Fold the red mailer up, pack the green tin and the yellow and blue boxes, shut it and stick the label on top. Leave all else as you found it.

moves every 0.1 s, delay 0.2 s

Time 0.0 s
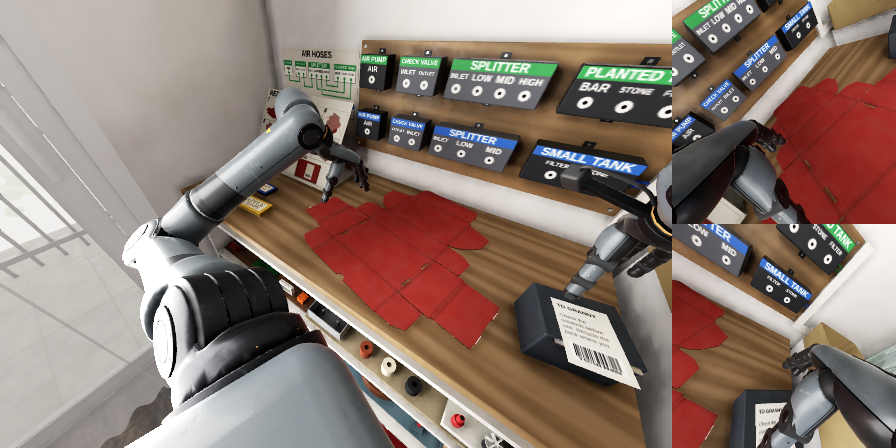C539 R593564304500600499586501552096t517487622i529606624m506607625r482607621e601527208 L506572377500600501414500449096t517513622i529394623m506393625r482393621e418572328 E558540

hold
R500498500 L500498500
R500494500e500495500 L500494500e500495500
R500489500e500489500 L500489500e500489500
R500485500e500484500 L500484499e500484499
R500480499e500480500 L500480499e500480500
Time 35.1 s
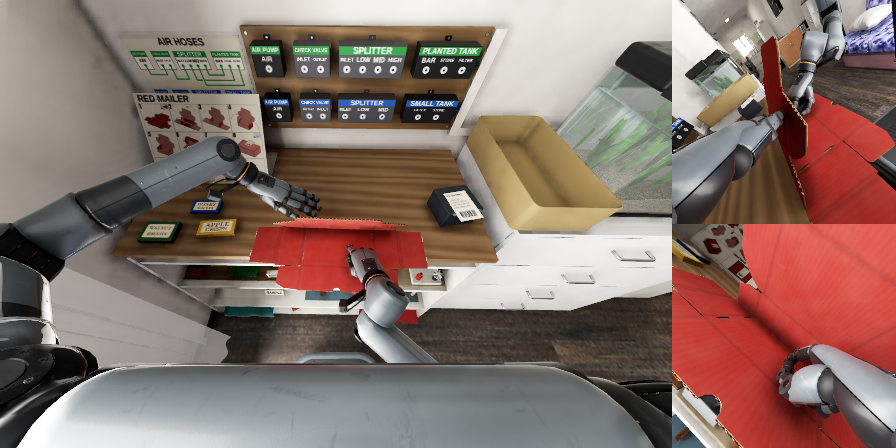C554 R513655325494597525486474596000t536577595i530611620m506540565r487538559e577613221 L460628351506600498401507510028t559397574i533357596m506347601r478356597e384566286 E500555

L500509490t503501501
Lt504501500
Ri498483505 L500501502500501500500t501500500
Lt501500500
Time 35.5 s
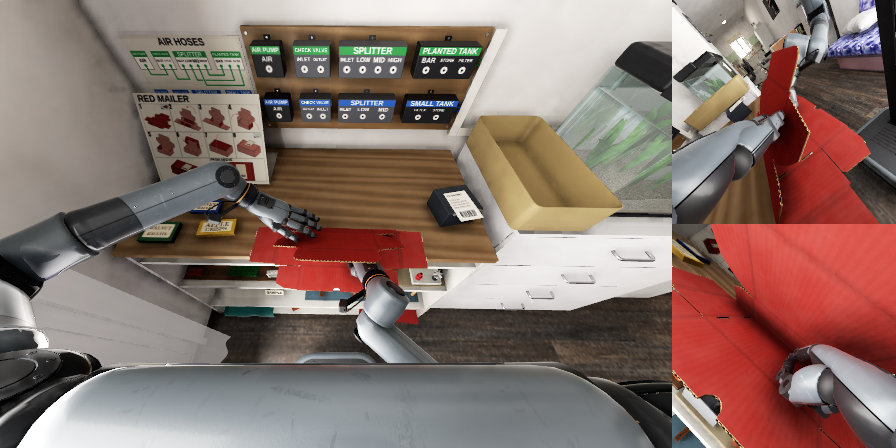C554 R514655325495597525486474596000t536577595i530611620m506540565r487538559e577613221 L460633343506600498401506511029t559397574i533357596m506347601r478356597e381567282 E500555

Lt499500500
L500495509
L500485522500499500500t499499500
L501480532
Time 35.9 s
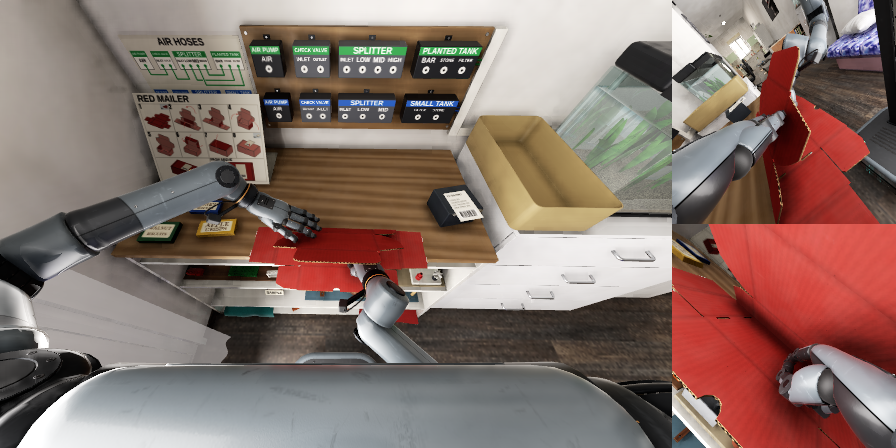C554 R514655325495597525486474596000t536577595i530610621m506540565r487538559e577613221 L460632344506600498401507512029t559397574i533357596m506347601r478356597e382567283 E500555

L501483537500498500500t499499500
L501488538500497500500t499500500
L500492538500496501500e517498522
L500498538500496500500t497499500e519499522
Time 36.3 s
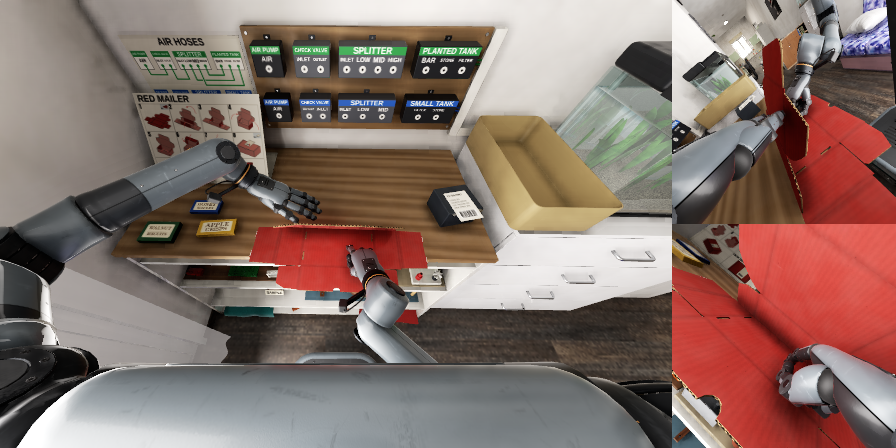C554 R513655325494597525486474596000t536577595i530610621m506540565r487538559e577613221 L460625357507600498401507509028t559397574i533357596m506347601r478356597e388567291 E500555

L500505538500496499500t495498500
L499511535500493499500t498499500
L497515528501488498500t501500500
L497513518501488498500
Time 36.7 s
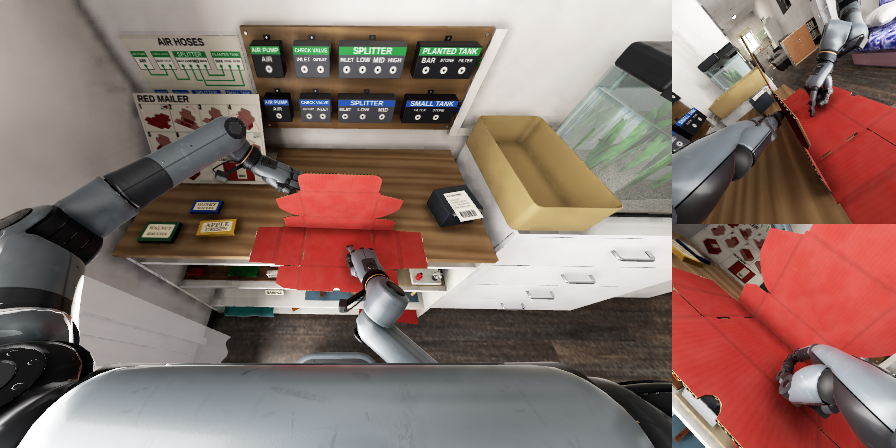C554 R513655325495597525486474596000t536577595i530610621m506540565r487538559e577613221 L460625373508600497400508502027t556396574i533357596m506347601r478356597e397568300 E500555

R501512498 L497507508
L499503503501498500500
Lt501501500
Ri498483504
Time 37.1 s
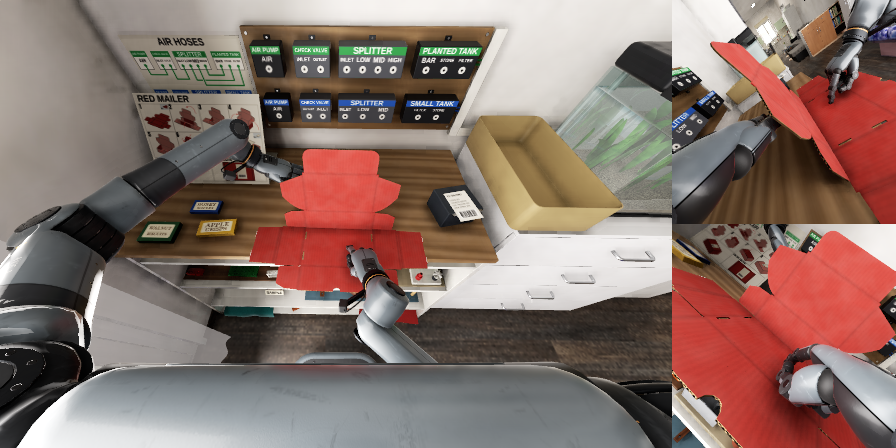C554 R513655325495597525486474596000t536577595i530610621m506540565r487538559e577613221 L460629379510599499401510490028t558396574i533357596m506347601r478356597e398570300 E500555

Lt501500500
Lt499500500
L501501501
Lt500499500
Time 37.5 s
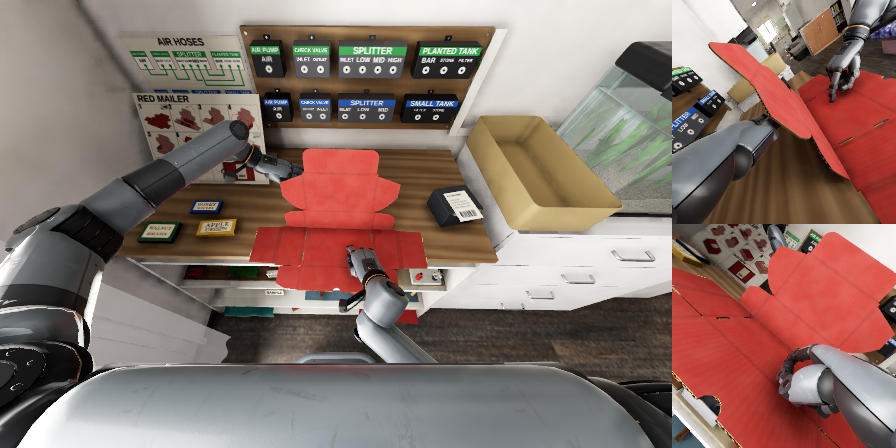C554 R513655325494597525486474596000t536577595i530610621m506540565r487538559e577613221 L459629379510599499401510489028t558397574i533357596m506347601r478356597e398570300 E500555

Lt501500500
L500501502t502500500
Lt499500500
L497501501t501500500
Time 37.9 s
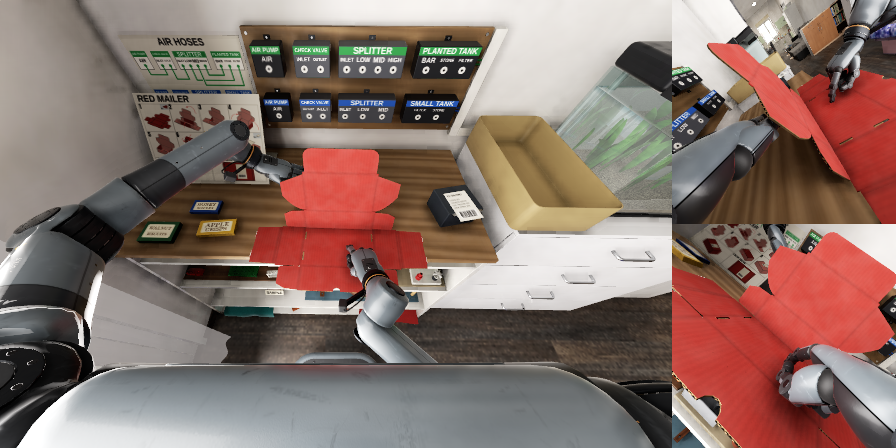C554 R513655325494597525486474596000t536577595i530610620m506540565r487538559e577613221 L460629379510599499401510489028t557397574i533357596m506347601r478356597e398570300 E500555

L480500500500497501500
L461499499499494503500t501500500
L453498498499493503500
L454498497499494503500t500501500e482489486
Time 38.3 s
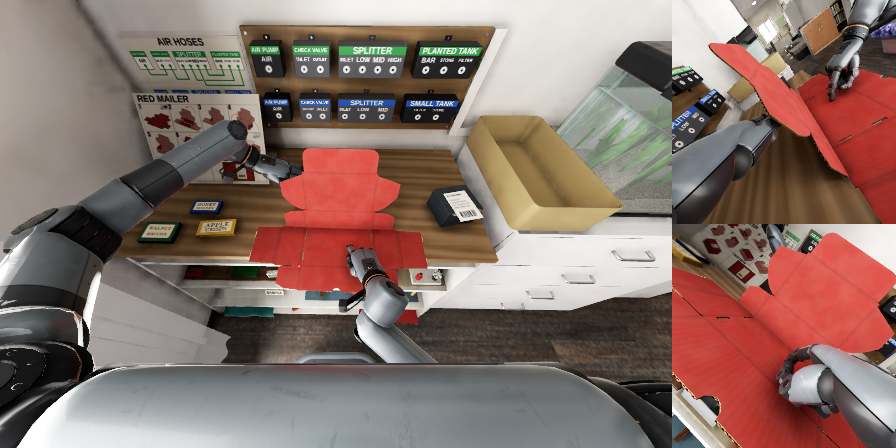C554 R513655325494597525486474596000t536577595i530610620m506540565r487538559e577613221 L453629379509600500401508486028t558397574i533357596m506347601r478356597e394569297 E500555

L459498496499494503500t499500500
Ri498484505 L466500494499494503500
L477503487499496503500
R502511498495499497500 L486505479500497502500
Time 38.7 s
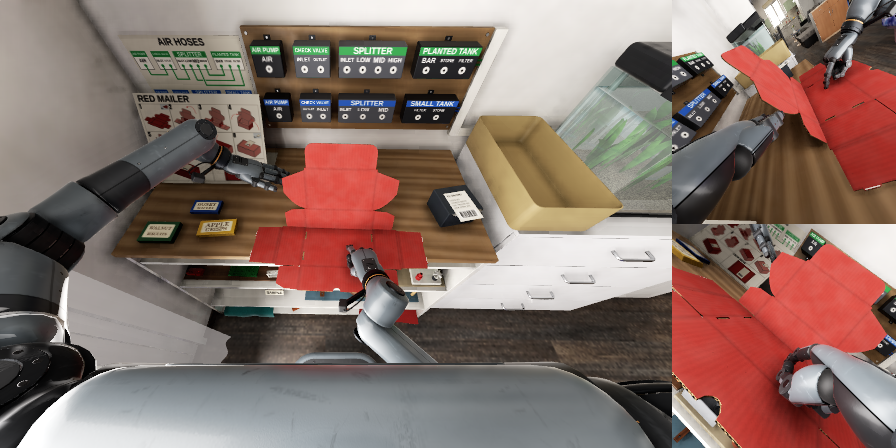C554 R513655325494597525486474596000t536577595i530610620m506540565r487538559e577613221 L434628377504600499403504477028t558397574i533357596m506347601r478356597e387566291 E500555

R505506500493493497500 L493509468499496502500
R509500502492487497500 L498511458499496503500
R510495504492484496500 L500512454499497503500e479481465
R510491504493483496500 L501511453499496502500e483477469
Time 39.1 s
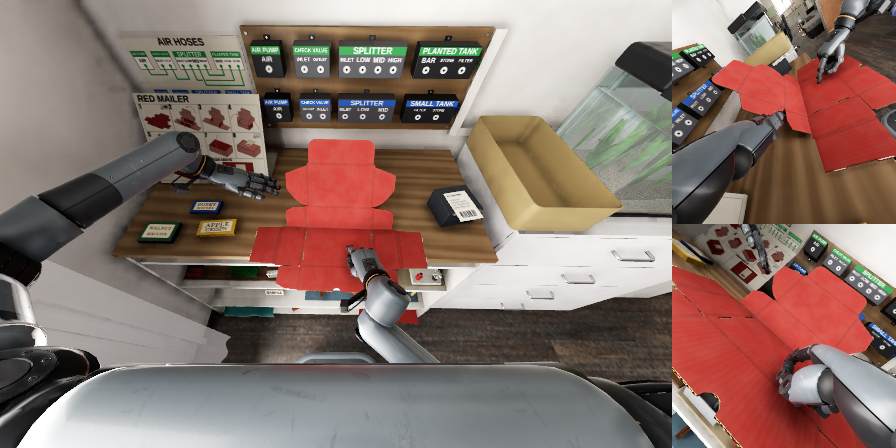C554 R515654325494597522477478595000t536577595i529608622m506540565r487538559e583612224 L429631363500600499405499470028t557397574i533357596m506347601r478356597e378562278 E500555

R509489505493483497500i499490502 L501511453499496502500
R507488507494484498500i500496500 L500511455499497502500
R504487510495484498500i501505498 L500507473
R503487512496485498500i501513497 L500503491499500500500
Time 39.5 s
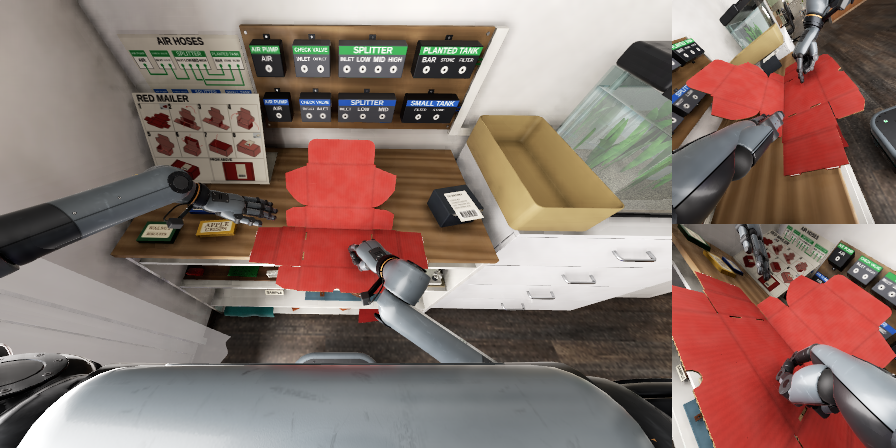C554 R518650327494599513456486588000t536577595i528595625m506540565r487538559e597605238 L428636344496600498406496465028t557397574i533357596m506347601r478356597e371552264 E500555

R502493509497491499500i501511497
R501498503i501509497
hold
hold
